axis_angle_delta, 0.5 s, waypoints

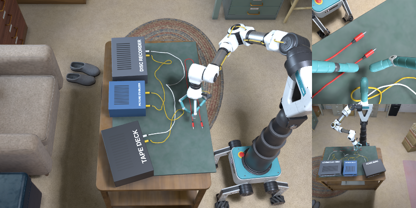R 459 -131 53, 4 38 -93, 90 39 19, 22, tips 0 -18 168, 15 9 167, -15 9 168. Base. Camera 795 769 1785, -7 -50 -86, -99 10 2

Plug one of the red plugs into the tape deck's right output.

position: -0.3 3.7 -4.3; rotation: -0.27 0.54 0.79 0.5; gripper: 2.3; thumb: 0.0 0.0 0.0; index: 0.0 0.0 0.0; middle: 0.0 0.0 0.0
base: 0.0 0.0 0.0
